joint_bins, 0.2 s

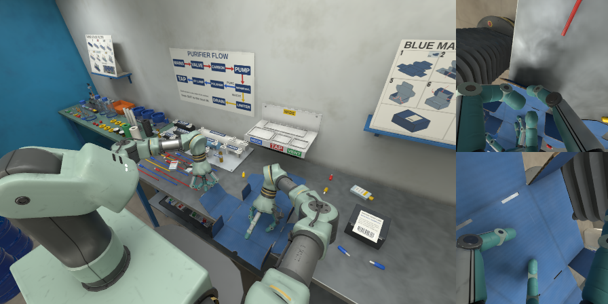R joints 76 7 -98 60 -111 113 75, 462 -26 23, -48 1 -88, -45 86 25, 114, tips 0 -38 142, 97 56 127, -38 24 142. L joints 75 49 -84 89 -115 103 54, 485 266 76, -19 -22 -96, 65 71 -29, 11, tips 0 -2 146, 16 -10 108, -16 -10 108. Torso joints 393. Base. Camera 22 -253 784, 63 50 -59, 57 -82 -8

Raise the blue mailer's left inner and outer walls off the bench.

128 128 128 128 128 128 128 224 128 128 128 128 128 128 128 128 128 112 135 136 126 128 110 145 17 128 128 128 128 128 128 128 128 128 128 128 128 128
